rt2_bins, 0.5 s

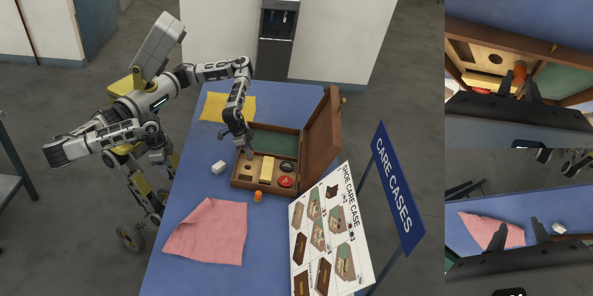R 363 -246 162, 16 11 -98, -56 83 0, 50. L 513 113 55, 43 18 -89, -37 93 0, 26. Base. Camera 992 -864 1037, -40 63 -66, 83 56 3

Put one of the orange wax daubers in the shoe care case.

0 128 128 128 128 128 128 140 128 128 122 128 128 128 171 128 128 128
